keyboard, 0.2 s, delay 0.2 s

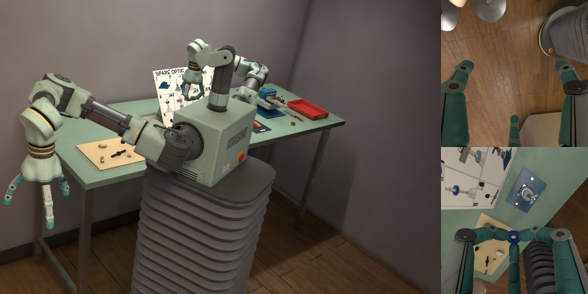R -5 791 2007, -1 100 -1, 66 0 -75, 19, tips 0 -19 133, 14 8 132, -15 8 133. L -327 730 979, 0 100 0, 47 0 88, 142, tips 0 82 147, 71 -41 147, -71 -41 147. Base. Camera 987, 8 45 89, 98 -18 0

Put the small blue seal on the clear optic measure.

R> d10 f2 w9 q1 x15 middle -1 0 0
